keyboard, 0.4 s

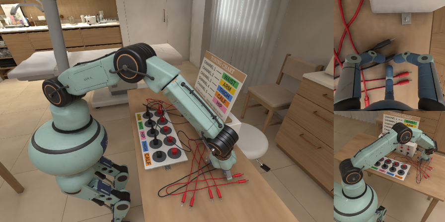R 221 604 453, 25 92 31, 92 -12 -37, 21, tips 0 -19 133, 16 9 133, -16 9 132. Base. Camera 612, -1 57 82, 100 2 0

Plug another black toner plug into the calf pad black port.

> d3 f1 s8 k1 e2
